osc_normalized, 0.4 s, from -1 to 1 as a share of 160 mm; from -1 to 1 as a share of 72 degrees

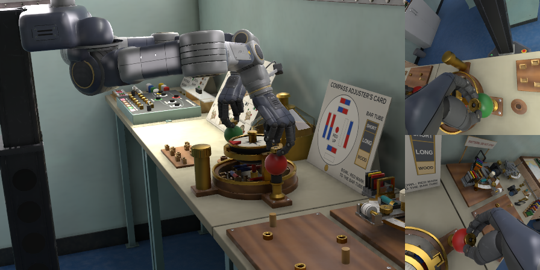R 500 -254 150, -10 18 -98, 49 -84 -20, 21, tips 15 29 124, 24 65 125, 7 65 125, -10 43 56, -22 41 51. L 494 62 149, 16 11 -98, 77 60 20, 21, tips 15 -28 124, 24 -65 125, 6 -64 125, -10 -43 56, -22 -41 51. Base. Camera -53 -1599 588, 25 93 -26, 96 -28 -6

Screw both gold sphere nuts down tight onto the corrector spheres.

[0.000, -0.004, -0.002, 0.001, -0.003, -0.400, 0.87, 0.000, 0.000, 0.000, 0.000, 0.000, 0.000, 0.000, 0.000, 0.000, 0.000, 0.000, 0.000, 0.000, 0.000, 0.000, 0.002, -0.004, 0.005, 0.001, -0.004, -0.401, 0.89, 0.000, -0.007, -0.006, 0.000, 0.000, 0.000, 0.004, 0.008, -0.001, 0.000, 0.000, 0.000, 0.000, 0.000, 0.000, 0.000, 0.000, 0.000]
